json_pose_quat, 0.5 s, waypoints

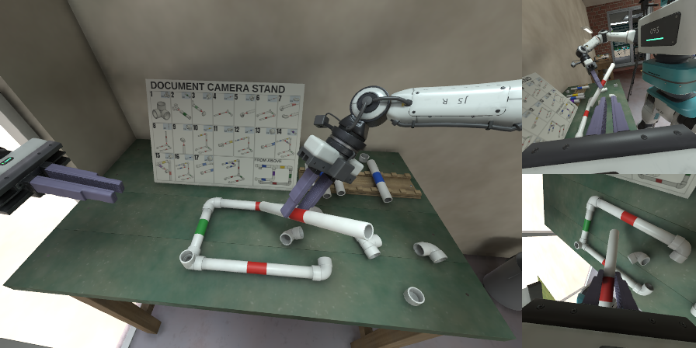R 408 -132 153, -21 54 -81, 0 -83 -55, 26. L 432 202 265, -24 -94 -24, -97 25 -1, 12. Base. Head -10 44. Camera 151 -14 536, 71 -12 -69, -17 -98 0
{"right": {"position": [0.408, -0.132, 0.153], "rotation": [0.287, -0.952, -0.033, 0.102], "gripper": 0.026}, "left": {"position": [0.432, 0.202, 0.265], "rotation": [0.486, 0.479, -0.623, 0.382], "gripper": 0.012}, "base": [0.000, 0.000, 0.000], "head": [-0.174, 0.767]}

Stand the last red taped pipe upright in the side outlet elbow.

{"right": {"position": [0.404, -0.060, 0.166], "rotation": [0.296, -0.927, 0.125, 0.194], "gripper": 0.000}, "left": {"position": [0.420, 0.217, 0.302], "rotation": [0.555, 0.436, -0.559, 0.436]}}
